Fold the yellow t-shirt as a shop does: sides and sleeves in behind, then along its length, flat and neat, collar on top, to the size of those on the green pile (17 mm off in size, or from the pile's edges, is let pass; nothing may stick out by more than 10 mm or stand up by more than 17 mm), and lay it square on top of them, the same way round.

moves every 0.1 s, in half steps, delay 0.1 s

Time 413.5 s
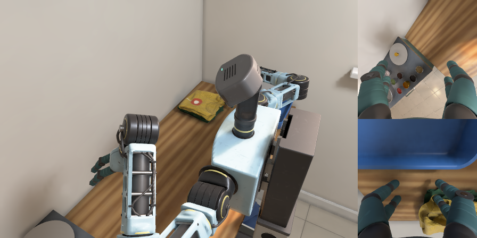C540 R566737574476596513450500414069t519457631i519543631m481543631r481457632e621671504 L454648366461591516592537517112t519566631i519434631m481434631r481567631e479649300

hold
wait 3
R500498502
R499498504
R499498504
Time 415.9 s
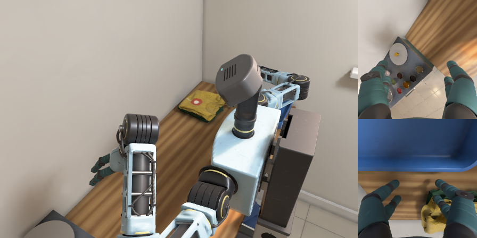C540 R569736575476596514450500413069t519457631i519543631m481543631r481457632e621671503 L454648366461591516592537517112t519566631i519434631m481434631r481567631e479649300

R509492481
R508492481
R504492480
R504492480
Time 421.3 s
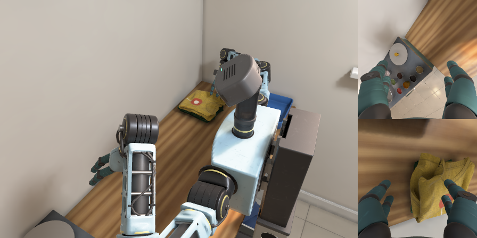C540 R545729584477593471456464418104t519440631i519560631m481560631r481440631e586667529 L454648366461591516592537517112t519566631i519434631m481434631r481567631e479649300

R479510482496500499500
R483508481
R487508479
R489506480
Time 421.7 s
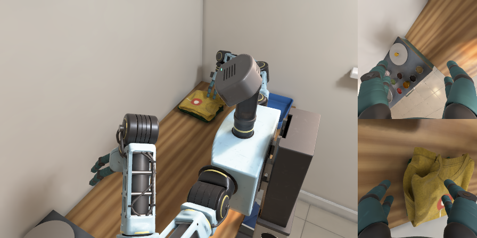C540 R541731581478593469455462419104t519440631i519560631m481560631r481440631e584667529 L454648366461591516592537517112t519566631i519434631m481434631r481567631e479649300

R491504480
R491502480
R491500480
R489496480
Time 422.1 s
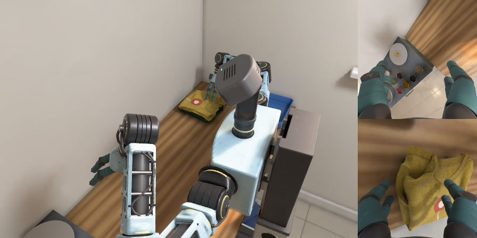C540 R539732578478593469455462419104t519440631i519560631m481560631r481440631e587667529 L454648366461591516592537517112t519566631i519434631m481434631r481567631e479649300

R489494482
R489492484
R490490486
R490490488
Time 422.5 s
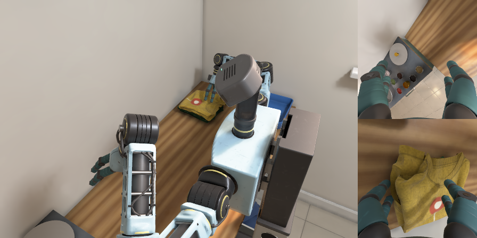C540 R537731575478593469455462419104t519440631i519560631m481560631r481440631e589667528 L454648366461591516592537517112t519566631i519434631m481434631r481567631e479649300

R492488490
R492488490
R492490490
R494492491
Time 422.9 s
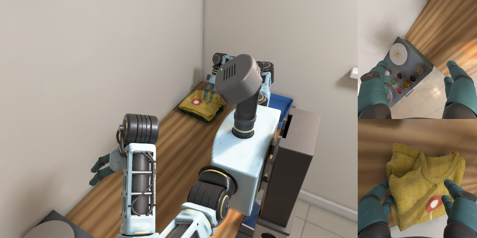C540 R535730574478593469455462419104t519440631i519560631m481560631r481440631e590667528 L454648366461591516592537517112t519566631i519434631m481434631r481567631e479649300

R494492491
R494492491
R493494493
R495494493
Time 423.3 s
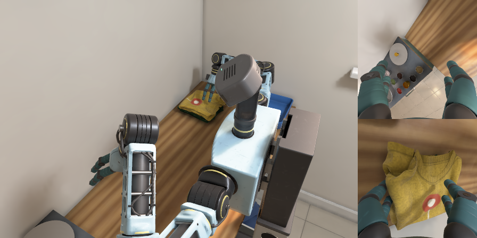C540 R534729572478593469455462419104t519440631i519560631m481560631r481440631e590667528 L454648366461591516592537517112t519566631i519434631m481434631r481567631e479649300

R497496493
R497496493
hold
hold
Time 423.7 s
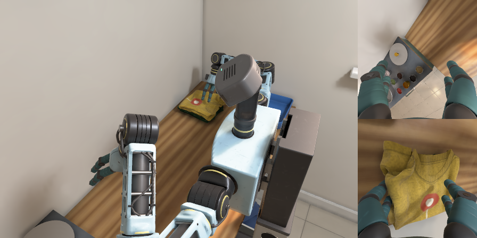C540 R533728572478592469455462419104t519440631i519560631m481560631r481440631e590667527 L454648366461591516592537517112t519566631i519434631m481434631r481567631e479649300

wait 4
R504498503
R505496505
R506496509500500498500
R508496514
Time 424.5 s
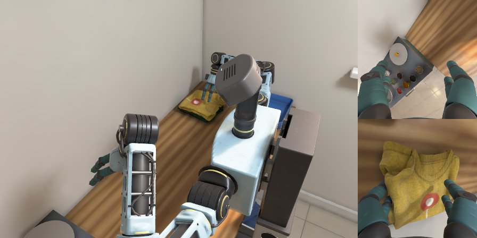C540 R533728572478592469455462419104t519440631i519560631m481560631r481440631e590667528 L454648366461591516592537517112t519566631i519434631m481434631r481567631e479649300

R509498518
R511498520
R512498523
R512498523
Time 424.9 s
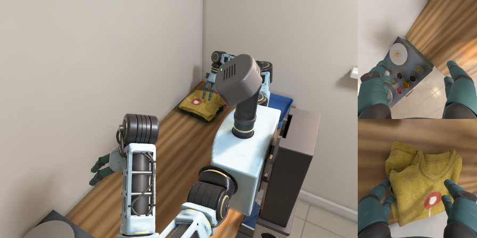C540 R535728575479593469455462419104t519440631i519560631m481560631r481440631e588667528 L454648366461591516592537517112t519566631i519434631m481434631r481567631e479649300

R510498524
R509498526
R509498526
R509498526
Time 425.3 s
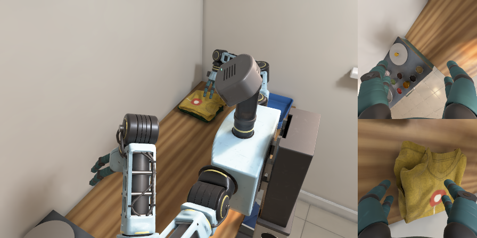C540 R536728579479593469455462419104t519440631i519560631m481560631r481440631e584667530 L454648366461591516592537517112t519566631i519434631m481434631r481567631e479649300

R508498526
R506498525
R504496521
R503496519
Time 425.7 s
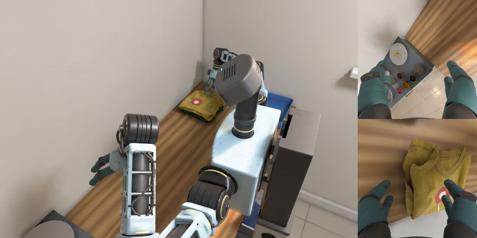C540 R538728584479593469455462419104t519440631i519560631m481560631r481440631e578668531 L454648366461591516592537517112t519566631i519434631m481434631r481567631e479649300

R503496515
R502496513
hold
hold
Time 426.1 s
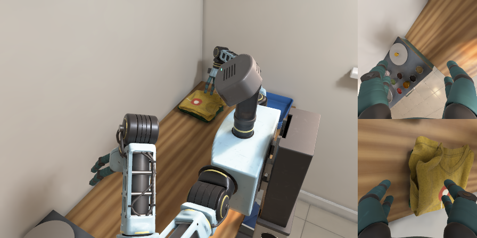C540 R538727587479593469455462419104t519440631i519560631m481560631r481440631e572668532 L454648366461591516592537517112t519566631i519434631m481434631r481567631e479649300

hold
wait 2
R500496498
R498492498502500498500t500502500i500499500m500499500r500501500
R497490495t500509502i500487503m500487503r500512503
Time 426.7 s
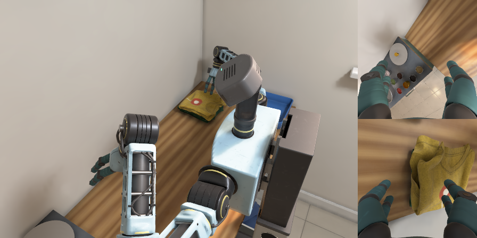C540 R538727588479593469455463419104t519440631i519560631m481560631r481440631e571668532 L454648366461591516592537517112t519566631i519434631m481434631r481567631e479649300

R495488495504502499500t500505500i500495500m500495500r500505500
R493486495506500499500t500504500i500496500m500496500
R493484495507500497500t500502499i500500498m500499498r500500498
R493484493507500497500t500503500i500498499m500497499r500502499
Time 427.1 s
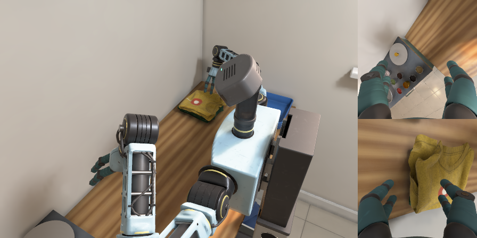C540 R537725588480594471454465418091t519446631i519554632m481554632r481446632e574667532 L454648366461591516592537517112t519566631i519434631m481434631r481567631e479649300

R489482492507500497500t500504500i500497500m500496500r500504500
R489482494507502495500t500505500i500495500m500495500r500505500
R489482494507500495500i500495500m500495500r500505500
R489484496509500496500t500504500m500495500r500505500
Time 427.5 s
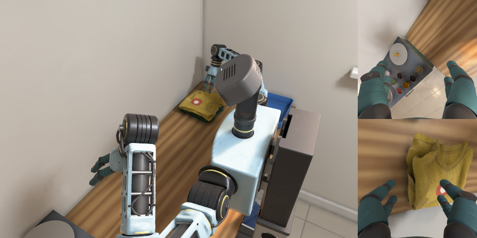C540 R535723587482595475453469417085t519450631i519551631m481550631r481449631e577666531 L454648366461591516592537517112t519566631i519434631m481434631r481567631e479649300

R487486496509500496500t500505500i500495500m500495500r500505500
R487486496509500496500t500505500i500495500m500495500r500505500
R487488496509500496500t500505500i500495500m500495500r500505500
R485490495509500496500t500505500i500495500m500495500r500505500
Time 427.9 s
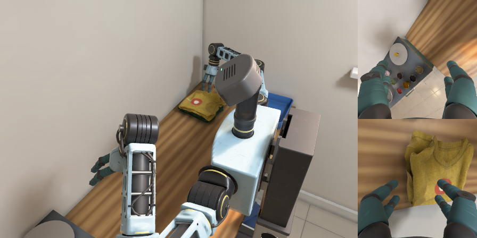C540 R533721587485597480452475416074t519456631i519546631m481545631r481454631e579665531 L454648366461591516592537517112t519566631i519434631m481434631r481567631e479649300

R484494497509500496500t500505500i500495500m500495500r500505500
R482496499509500496500t500505500i500495500m500495500r500505500
R482498501509502496500t500505500i500495500m500495500r500505500
R480500500509502494500t500505500i500495500m500495500r500505500
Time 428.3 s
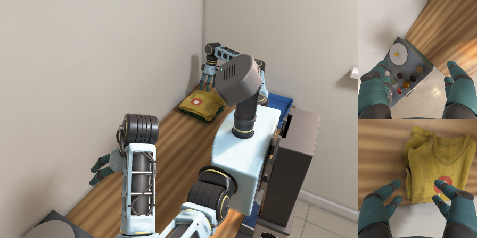C540 R530720587487598485452481415063t519462631i519540631m481539631r481460631e579665531 L454648366461591516592537517112t519566631i519434631m481434631r481567631e479649300

R479500502509500494500t500505500i500490500m500495500r500510500
R477500502509500494500t500505500i500495500m500495500r500505500
R479500502509500494500t500505500i500490500m500495500r500505500
R479500502509500494500t500505500i500495500m500495500r500505500
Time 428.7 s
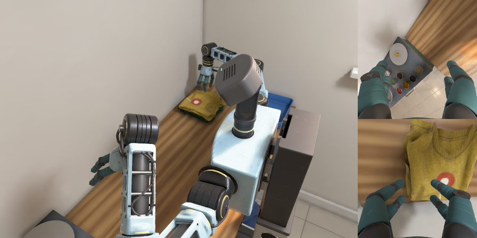C540 R527720587491599490451487414049t519467631i519533631m481534631r481467631e577665531 L454648366461591516592537517112t519566631i519434631m481434631r481567631e479649300

R483502503509500494500t500505500i500495500m500490500r500505500
R486502501509500496500t500505500i500495500m500495500r500505500
R492502499507500495500t500505500i500495500m500495500r500505500
R494502497507500495500t500505500i500495500m500495500r500505500
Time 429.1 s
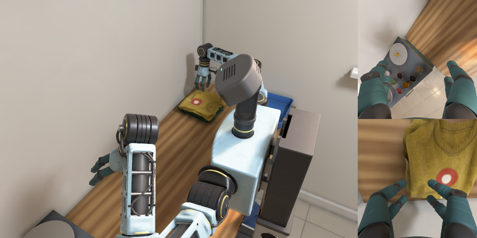C540 R524720588495600495450493414038t519473631i519527631m481526631r481472631e575665531 L454648366461591516592537517112t519566631i519434631m481434631r481567631e479649300

R498504498t500505500i500495500m500495500r500511500
R498508498505500497500t500505500i500495500m500495500r500505500
R500510498t500505500i500495500m500495500r500506500
R501510496t500505500i500495500m500495500r500506500
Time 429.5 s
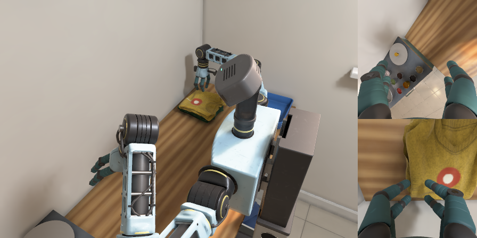C540 R523721588497600498450497413026t519479631i519521631m481522631r481480631e575665531 L454648366461591516592537517112t519566631i519434631m481434631r481567631e479649300

R501510496502500498500t500505500i500495500m500495500
R501510496t500505500i500495500m500495500r500506500
R500510498t500505500i500495500m500495500r500506500
R502508498502500500500t500505500i500495500m500495500
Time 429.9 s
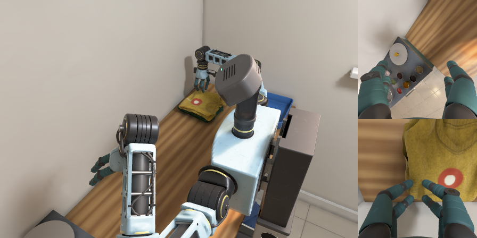C540 R523724588498600500450499413014t519485631i519516631m481516631r481485631e575665531 L454648366461591516592537517112t519566631i519434631m481434631r481567631e479649300

R502506498t500503498i500495498m500495498r500505498
R502504498502500500500t500512495i500482492m500483492r500517492
Rt500501500i500498500m500498500r500501500
Rt500498502r500497502
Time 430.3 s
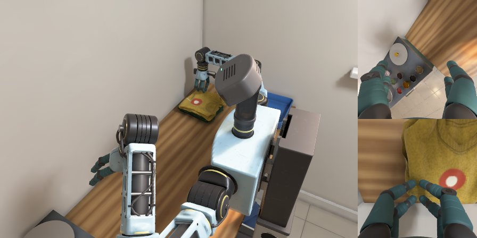C540 R523725588498600501450500413000t519492629i519508629m481509629r481493630e576666531 L454648366461591516592537517112t519566631i519434631m481434631r481567631e479649300

Rt500497502i500503502m500503502r500497502
Ri500502501r500497501
Rt500499500
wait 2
R500500498
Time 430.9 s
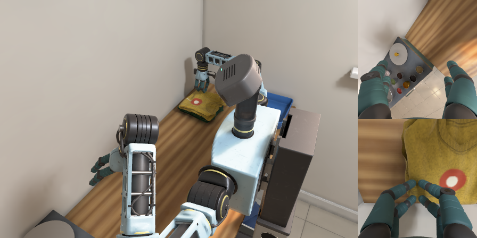C540 R523725588498600501450500413003t519490631i519509631m481510631r481490631e576666531 L454648366461591516592537517112t519566631i519434631m481434631r481567631e479649300

R500504498
R500508498
R500510498
R500512498
R501512496
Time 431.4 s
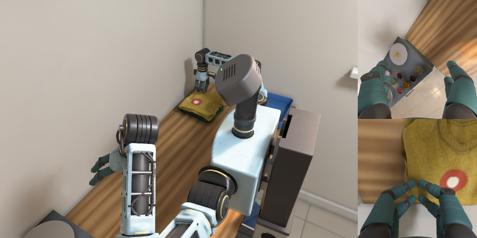C540 R523727588498600501450500413003t519490631i519509631m481510631r481490631e575666531 L454648366461591516592537517112t519566631i519434631m481434631r481567631e479649300

R501512496
R501510496
R500510498
R500512498
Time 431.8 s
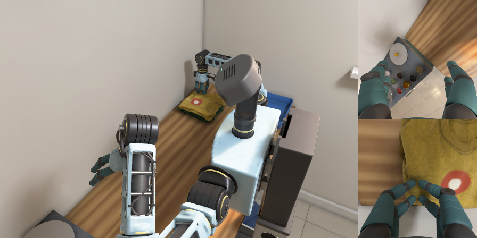C540 R523729588498600501450500413003t519490631i519509631m481510631r481490631e575666531 L454648366461591516592537517112t519566631i519434631m481434631r481567631e479649300

R500510498
R500508498
R500506498
R500506498
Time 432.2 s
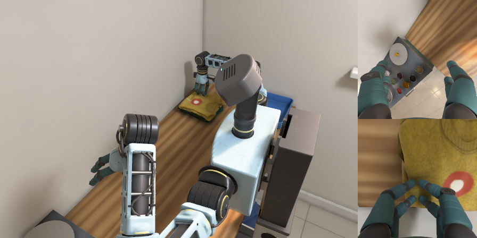C540 R522731588498600501450500413003t519490631i519509631m481510631r481490631e575667531 L454648366461591516592537517112t519566631i519434631m481434631r481567631e479649300

hold
R502504498
R502506498
R502506498
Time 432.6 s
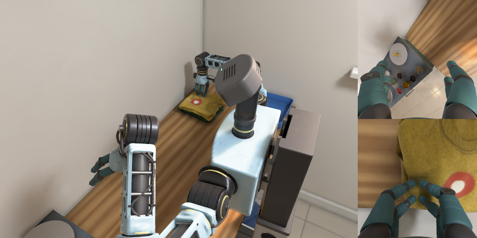C540 R522732588498600501450500413003t519490631i519509631m481510631r481490631e575667531 L454648366461591516592537517112t519566631i519434631m481434631r481567631e479649300

R500506498m500500501
R500506498
R502506498i500501501
R502508498
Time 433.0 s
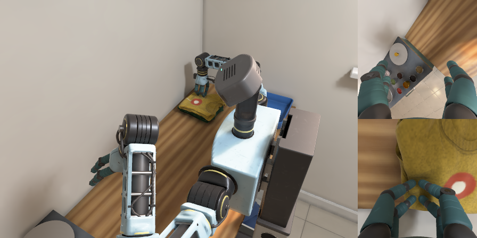C540 R522732588498600501450500413003t519490631i519509631m481510631r481490631e575667531 L454648366461591516592537517112t519566631i519434631m481434631r481567631e479649300

R500500500
R502498500m500501500
Ri500502500
Rt500501500
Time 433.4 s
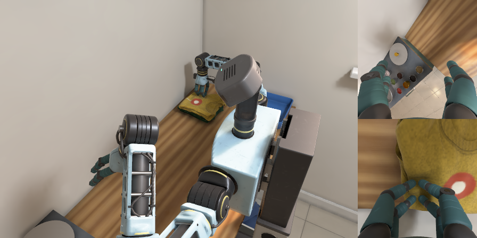C540 R522732588498600501450500413003t519490631i519510631m481510631r481490631e575667531 L454648366461591516592537517112t519566631i519434631m481434631r481567631e479649300

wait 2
R502494498
R502488498
R502480498t500499500
R505474497i500500501
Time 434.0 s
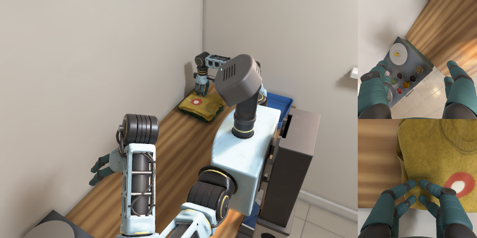C540 R523731588498600501450500413004t519491631i519511631m481510631r481490631e575667531 L454648366461591516592537517112t519566631i519434631m481434631r481567631e479649300

R507472497i500499500
R509470496i500499500
R516472493
R525474488
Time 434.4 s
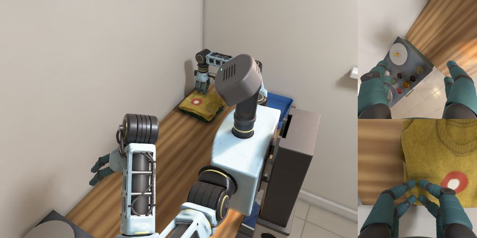C540 R524727587498600501450500413004t519490631i519510631m481510631r481490631e577666531 L454648366461591516592537517112t519566631i519434631m481434631r481567631e479649300

R531478485
R538480482
R540486481
R538492479
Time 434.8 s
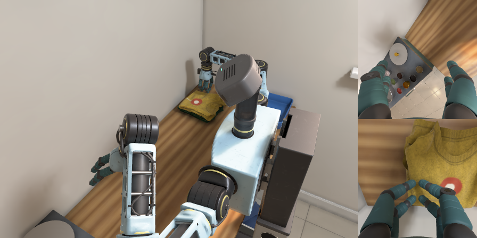C540 R529723585498600501450500413004t519490631i519510631m481510631r481490631e582666530 L454648366461591516592537517112t519566631i519434631m481434631r481567631e479649300

R536498480
R532500479
R530502483
R527502485
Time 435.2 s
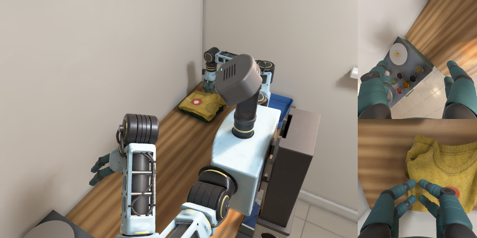C540 R535723582498600501450500413004t519490631i519510631m481510631r481490631e589666528 L454648366461591516592537517112t519566631i519434631m481434631r481567631e479649300

R525502486
R518502489
R512502492
hold
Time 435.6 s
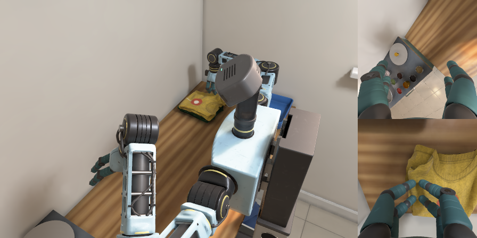C540 R538724580498600501450500413004t519490631i519510631m481510631r481490631e594666526 L454648366461591516592537517112t519566631i519434631m481434631r481567631e479649300

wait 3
R502500498
R502504498
R500510498
R500512498
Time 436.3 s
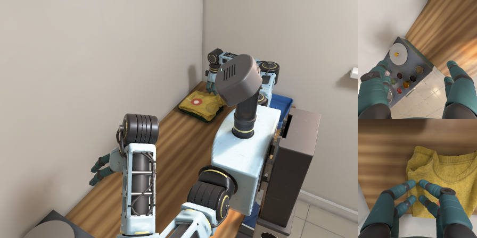C540 R539724580498600501450500413004t519490631i519510631m481510631r481490631e594666526 L454648366461591516592537517112t519566631i519434631m481434631r481567631e479649300

R500514498
R501512496
R501512496
R501512496
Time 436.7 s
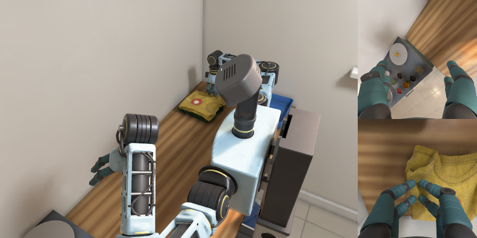C540 R539727580498600501450500413004t519490631i519510631m481510631r481490631e594666526 L454648366461591516592537517112t519566631i519434631m481434631r481567631e479649300

R500514498
R500514498
R500512498
R501508496
